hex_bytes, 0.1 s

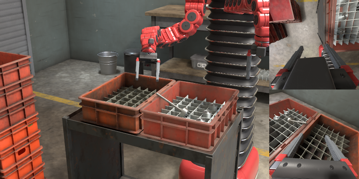R 46 527 1525, -7 57 -82, -100 -8 4, 80. L 493 476 1354, 0 100 0, -87 0 49, 80. Camera 1493, -1 36 93, 100 2 0

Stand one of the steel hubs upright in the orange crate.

88873F8C87F580E8265337FF7FF800800800800000
